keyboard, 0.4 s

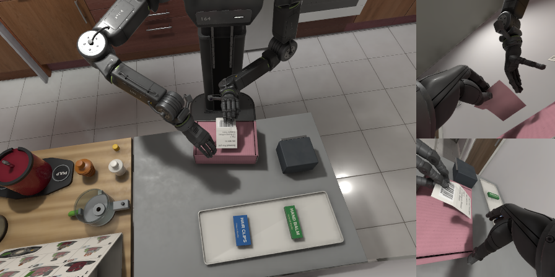R -60 831 417, 0 100 0, 83 0 -56, 81, tips 13 -11 103, 17 89 104, 4 90 106, -11 90 102, -24 88 85. L 27 824 510, -1 21 -98, 1 98 21, 0, tips 13 -35 104, 18 -44 105, 4 -44 105, -10 -41 102, -23 -40 92. Base. Camera 982, -4 88 47, 100 5 0

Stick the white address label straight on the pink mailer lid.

L> a1
